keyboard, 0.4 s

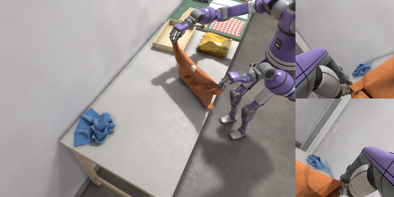R 169 822 1141, -45 83 -33, -67 -55 -49, 0, tips 14 41 124, 22 51 126, 5 51 125, -12 47 122. L 390 823 744, -55 83 -6, 83 55 9, 0, tips 14 -44 123, 23 -54 127, 5 -44 123, -13 -47 122. Base. Camera 1091, 0 78 63, 100 0 0

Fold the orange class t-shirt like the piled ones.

R> a20 f34 s12 i1 l2 L> a20 f35 s11 l3
